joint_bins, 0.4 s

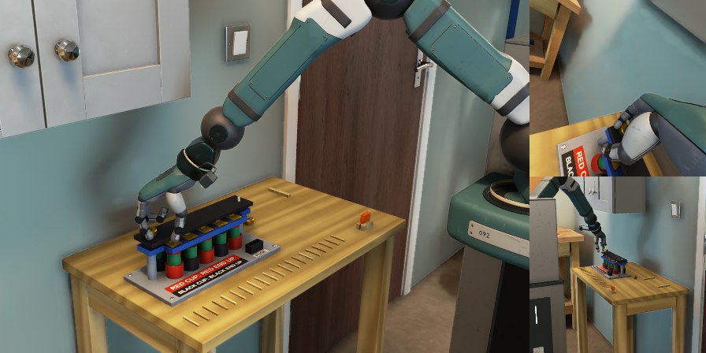R joints 57 42 97 4 -2, 411 -523 118, -2 -1 -100, 56 -83 0, 19, tips 15 23 124, 15 70 125, 6 44 74. Torso joints 657. Base. Camera 1068 294 628, -71 -61 -35, -66 75 2

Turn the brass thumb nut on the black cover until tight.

134 135 113 136 129 52 128 128 128 128 128 128 128 128 128 128 128 128 128
